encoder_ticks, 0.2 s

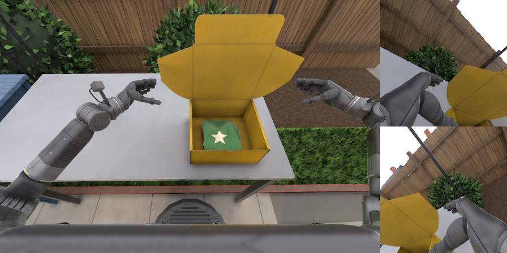R joints 15 47 14 74 110 -64 11, 509 -426 236, 24 94 -25, 97 -25 0, 96, tips 15 -12 123, 21 104 125, 4 106 126, -13 107 122, -28 104 102. L joints 19 46 -26 114 53 -26 78, 505 132 237, 25 -93 -26, -96 -26 0, 96, tips 15 12 123, 21 -106 124, 4 -107 126, -12 -107 121, -28 -104 102. Torso joints 330. Base. Head 0 54. Camera 71 -1 631, 57 0 -82, 0 -100 0
2220,2581,2209,2895,3299,1325,2176,96,15,-12,123,21,104,125,4,106,126,-13,107,122,-28,104,102,2261,2566,1754,3340,2647,1750,2937,96,15,12,123,21,-106,124,4,-107,126,-12,-107,121,-28,-104,102,330,0,0,2048,2049,2667

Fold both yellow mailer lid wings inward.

2246,2573,2185,2888,3284,1339,2185,96,15,-12,123,21,106,124,4,107,126,-13,107,122,-28,104,102,2290,2548,1738,3312,2652,1743,2927,96,15,12,123,21,-105,125,4,-106,126,-12,-107,121,-28,-104,102,330,0,0,2048,2049,2666
